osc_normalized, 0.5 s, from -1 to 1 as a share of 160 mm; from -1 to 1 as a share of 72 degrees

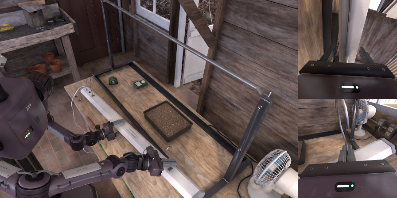R 789 9 222, 88 34 -33, 40 -91 13, 4. L 471 286 103, 79 62 1, -9 10 99, 72. Camera 776 -522 1085, -14 73 -67, 98 17 -1

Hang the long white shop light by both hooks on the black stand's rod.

[0.000, 0.000, 0.000, 0.000, 0.000, 0.000, 1.00, 0.008, 0.006, -0.002, 0.000, 0.000, 0.000, 0.42]
